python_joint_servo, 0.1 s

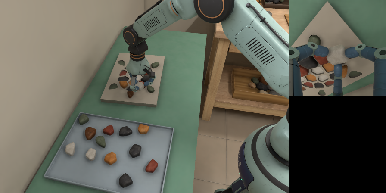R joints 32 47 81 2 50 -47, 500 -310 72, -1 1 -100, 97 24 -1, 33, tips 0 -27 133, 20 12 133, -20 12 133. Torso joints 322. Base. Camera 382 474 765, 9 -72 -69, -99 -11 -1
arm.servo_j([0.550, 0.815, 1.415, 0.041, 0.870, -0.817])
arm.gripper.move(0.033)
arm.move_thumb(0.000, -0.027, 0.133)
arm.move_index(0.020, 0.012, 0.133)
arm.move_middle(-0.020, 0.012, 0.133)
torso.move(0.322)
base.move(0.000, 0.000, 0.000)

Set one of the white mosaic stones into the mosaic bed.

arm.servo_j([0.622, 0.939, 1.169, 0.034, 0.989, -0.891])
arm.gripper.move(0.019)
arm.move_thumb(0.000, -0.021, 0.130)
arm.move_index(0.013, 0.008, 0.129)
arm.move_middle(-0.013, 0.007, 0.128)
